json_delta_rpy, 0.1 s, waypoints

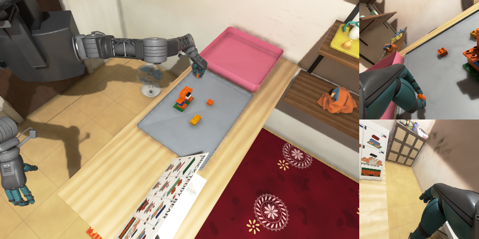R 636 10 1011, 0 0 -100, 100 0 0, 96, tips 15 -12 123, 21 106 124, 4 106 125, -13 107 122. L 48 787 835, -1 0 -100, -58 -82 0, 4, tips 15 -32 124, 16 -57 125, 6 -45 63, -10 -42 56. Base. Camera 950 423 1781, -53 16 -83, 21 98 5

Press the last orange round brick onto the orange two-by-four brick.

{"right": {"position": {"x": 0.1, "y": 0.0, "z": 0.1}}, "left": {"position": {"x": 13.8, "y": -8.6, "z": 44.2}, "grip": 0.00, "thumb": {"thumb_x": 2.0, "thumb_y": -16.9, "thumb_z": -5.2}, "index": {"index_x": 3.0, "index_y": 15.9, "index_z": -7.0}, "middle": {"middle_x": 0.0, "middle_y": 0.1, "middle_z": -0.2}, "ring": {"ring_x": 0.0, "ring_y": 0.0, "ring_z": -0.1}}, "base": {"forward": -0.2, "left": 0.1, "turn_left": -0.1}}
